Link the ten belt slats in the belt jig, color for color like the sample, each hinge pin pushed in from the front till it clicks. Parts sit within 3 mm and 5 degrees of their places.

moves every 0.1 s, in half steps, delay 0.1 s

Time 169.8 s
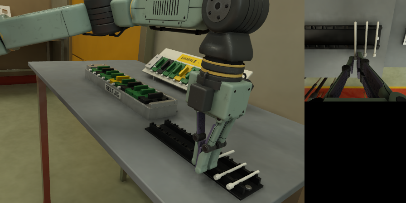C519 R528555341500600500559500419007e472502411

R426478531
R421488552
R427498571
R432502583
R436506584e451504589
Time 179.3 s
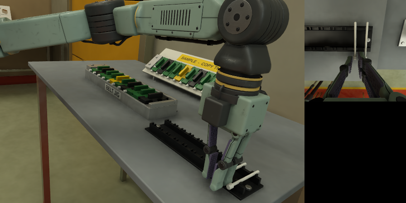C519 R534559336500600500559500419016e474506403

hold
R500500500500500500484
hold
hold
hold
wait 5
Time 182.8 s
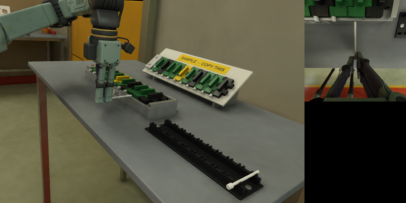C519 R472553403501600500559500419007e419505475

hold
hold
R505500503
R509500508
R514502509
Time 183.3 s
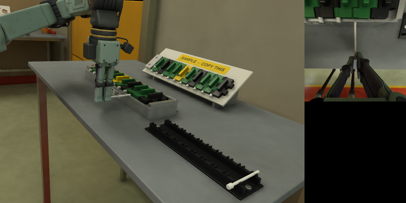C519 R472554405500600500559500419007e417505476

R519502512
R529500520
R537498529e507514502
R541500531e507512502
R541500531e509504498
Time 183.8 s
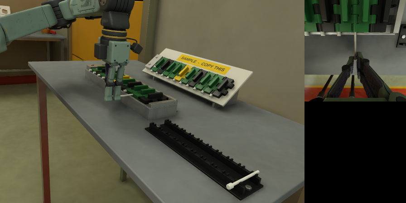C519 R479554411500600500559500419007e419508476

R533500524e507506499
R526500520e504504499
R516500512e501498499
hold
hold
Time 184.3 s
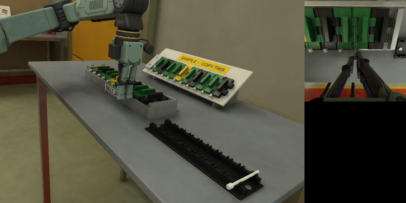C519 R485554415499600500559500419007e420508476

hold
R500500500500500500500
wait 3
R500500500500500500510
R500500500500500500508
hold
hold
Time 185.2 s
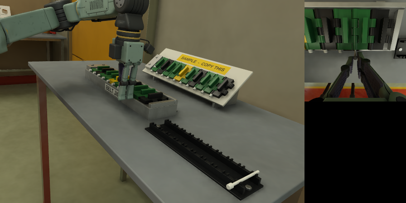C519 R485554415499600500559500419016e420508476

R495500497
R485500489501500499500
R477498483
R477498483
R479500492
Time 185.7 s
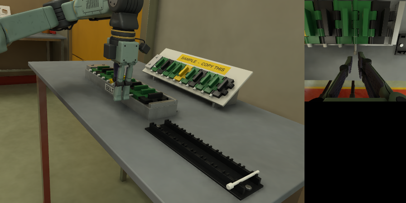C519 R482554413500600501559500419016e419507476

R481502503
R488500514
R501500516
R512500513
R522500515
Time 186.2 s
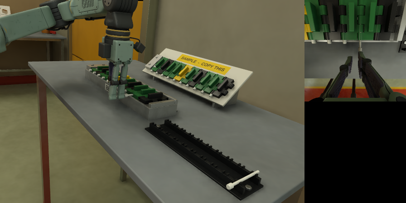C519 R480554415500600500559500419016e416508477

R524500518
R526500520
R522500515
R514500509
hold
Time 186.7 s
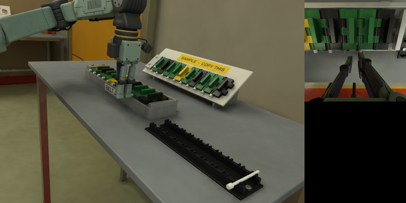C519 R484554418499600500558500419015e418508477

hold
R495498494
R487496479
R497496455
R519496434e555490475
